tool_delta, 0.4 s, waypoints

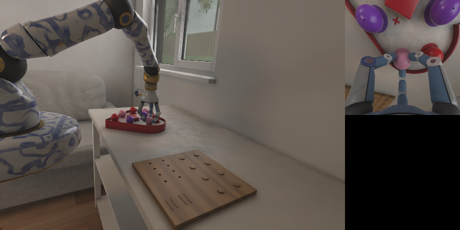R -93 287 905, 0 100 1, 89 0 45, 33, tips 0 -24 146, 20 12 146, -23 13 146. Camera 352, 2 27 96, 100 -8 0

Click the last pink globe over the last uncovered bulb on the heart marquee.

R499499514500500500483t500527485i469481478m532481478
